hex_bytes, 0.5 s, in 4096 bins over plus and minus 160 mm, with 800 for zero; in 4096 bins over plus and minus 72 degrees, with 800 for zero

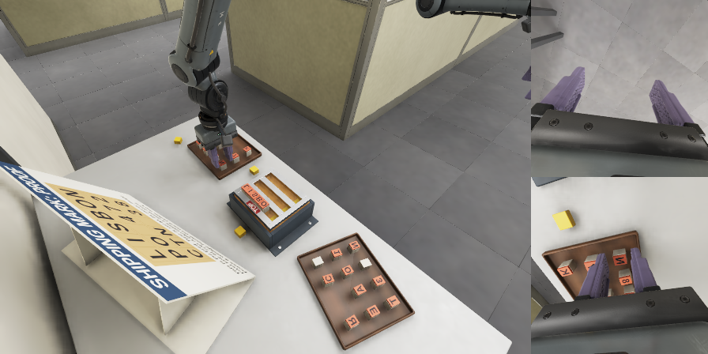R -133 512 530, 0 100 0, -80 0 -60, 34. L 665 344 607, 0 100 0, 50 0 87, 94. Camera 561, -1 74 67, 100 2 0

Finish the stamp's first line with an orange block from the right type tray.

80880091080080180EE00800800800800800800000
